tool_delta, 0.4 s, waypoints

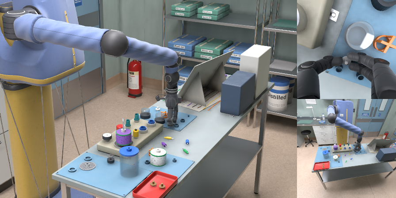R 119 1079 2279, 0 100 0, 18 0 98, 12, tips 0 -21 158, 15 10 160, -15 17 160. Base. Camera 1052, 0 38 92, 100 0 0

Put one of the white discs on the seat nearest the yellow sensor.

R500500500500500500488t500503499i500499500m500498499 B500500500
